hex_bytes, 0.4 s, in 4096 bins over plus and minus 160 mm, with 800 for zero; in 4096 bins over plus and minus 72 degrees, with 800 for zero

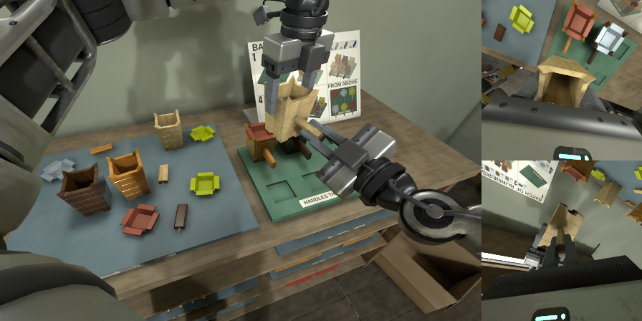R 130 247 325, -51 0 86, -67 63 -39, 13. L 93 226 391, -1 100 0, 87 1 50, 71. Base. Head 26 45. Camera 1339, 0 71 71, 100 0 0

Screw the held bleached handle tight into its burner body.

8028038028037F8C32FFF800800800800800800724800800800800800
